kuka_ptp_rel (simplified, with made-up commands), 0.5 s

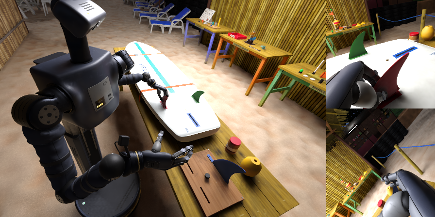R joints 13 13 -2 132 -127 62 -111, 488 -69 453, 15 98 -10, 99 -15 -1, 96, tips 15 -12 123, 21 106 124, 4 106 125, -13 107 122, -28 104 102. L joints -48 10 59 116 83 -52 -15, 226 503 159, 39 -32 -86, -82 -55 -17, 2, tips 15 -39 124, 21 -57 125, 4 -55 125, -13 -51 121, -28 -53 110. Torso joints 784. Base. Camera 555 -428 895, -25 73 -64, 91 40 9

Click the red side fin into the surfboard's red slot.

R: PTP_REL {A1 0.06, A2 -0.06, A3 -0.11, A4 -0.01, A5 -0.15, A6 0.03, A7 0.05}
L: PTP_REL {A1 0.56, A2 -0.04, A3 -0.57, A4 -1.24, A5 0.11, A6 0.31, A7 -1.19}
L: GRIP(0.3)
L: SET_thumb({thumb_x 2.6, thumb_y -10.1, thumb_z -5.5})
L: SET_index({index_x 0.0, index_y 6.1, index_z -2.6})
L: SET_middle({middle_x 0.2, middle_y 1.7, middle_z -0.6})
